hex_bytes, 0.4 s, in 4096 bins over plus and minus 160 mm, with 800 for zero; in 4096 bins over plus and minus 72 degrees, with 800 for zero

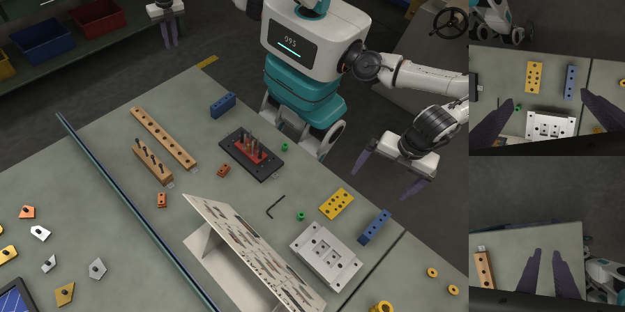R -246 789 1105, 0 100 -1, 89 1 46, 22. L 400 754 446, -5 100 5, 84 7 -54, 128. Base. Camera 983, 1 82 58, 100 -1 0

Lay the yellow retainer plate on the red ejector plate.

800800800800800800D3E88972790D82581F86A000800800800
